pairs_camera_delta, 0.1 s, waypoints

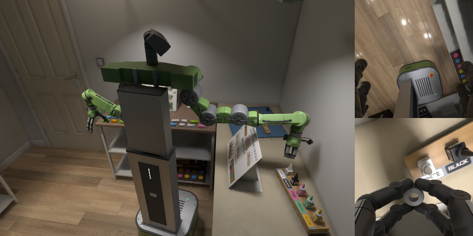R 655 217 1273, 5 83 55, -42 52 -75, 1, tips 19 -8 145, 18 9 145, -18 6 144, -18 -7 145. L -601 56 1650, 5 84 54, 60 -46 66, 126, tips 18 74 147, 18 -74 147, -18 -74 147, -18 74 147. Base. Camera 1061, -5 -84 -54

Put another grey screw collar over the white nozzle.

R: position x=+6 y=+21 z=-25 rotation rx=-0.7 ry=+2.3 rz=+0.8 grip=-1 thumb thumb_x=-1 thumb_y=+5 thumb_z=-2 index index_x=+0 index_y=-10 index_z=-5 middle middle_x=+0 middle_y=-9 middle_z=-4 ring ring_x=+0 ring_y=+10 ring_z=-5 | L: position x=+0 y=+0 z=+0 rotation rx=-0.1 ry=+0.0 rz=+0.0 | base forward=-1 left=+0 turn_left=+0.0
